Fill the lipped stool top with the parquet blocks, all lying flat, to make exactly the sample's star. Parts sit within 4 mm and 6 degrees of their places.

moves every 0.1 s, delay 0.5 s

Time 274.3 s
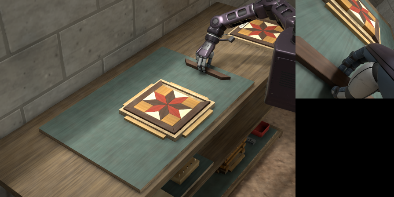C537 R561771664498600498436497423027t513520604i520559606m505560605r491534555l482533550e626696659

R500476498502500499500r500500498
R497474493502500498500r500500498l500500498
R491480482
R483487469r500500498l500500498
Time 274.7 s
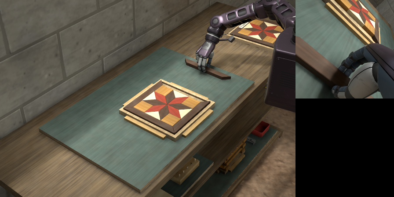C537 R561770664498600498436497423023t513521604i520557605m505557605r491534553l483533548e627695659

R476491457500499500500
R472493450
R472496448500499500500r500501498l500501499
R472499447500499500500
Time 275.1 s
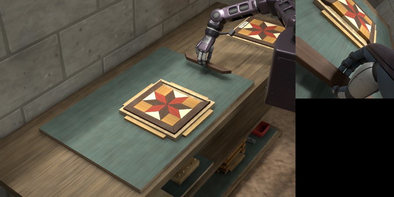C537 R560761662500600500436500423023t513521604i520556605m505557605r492534551l482533546e629692660

R473501448
R475503453500499501500
R478505459
R483506468500499500500r500501499l500501499
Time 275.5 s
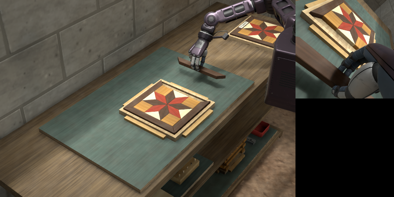C537 R549758641500600500437500423023t513521604i520556605m505557605r492534549l482533544e622689659

R489505478
R494504488
R499502494
hold
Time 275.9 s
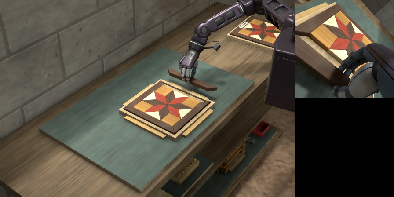C537 R538760622500600500438500422023t513521604i520556605m505557605r492535548l482534544e609689657

hold
hold
R500504500496500504500e502501501
R501508501493501506500
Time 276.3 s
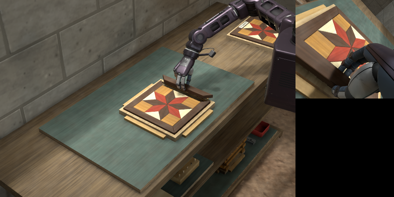C537 R535762616500600500438500421023t513521604i520556605m505557605r492535547l482535543e604689655

R501509501494501505500
R500507499
R498503496
R497500495
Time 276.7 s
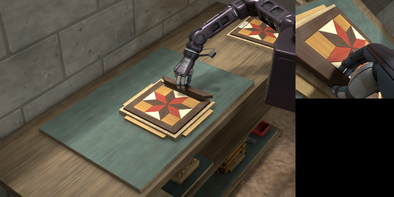C537 R535762616499600498438498421023t513521604i520556605m505557605r492535547l482535543e604689655

R497499495
R498499495
R499499497498500500500t502514497i499494499r500501500
R500500499495500501500
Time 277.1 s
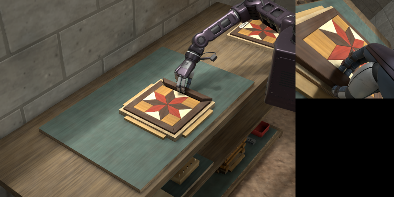C537 R535765616494600493438491422023t513521604i520556605m505557605r492535547l482535543e605693655

R500501499493500502500
R501501500493500504500
R500502501494500504500
R499502501496500503500
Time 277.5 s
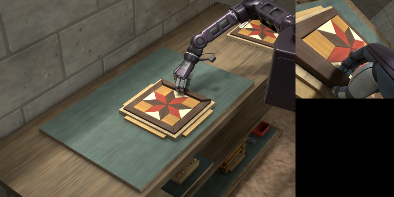C537 R534765615494600493438491422023t513521604i520556605m505557605r492535547l482535543e604693655

R499501501498500503500
R499500501499500503500
R499500501498501504500
R500500500498501504500
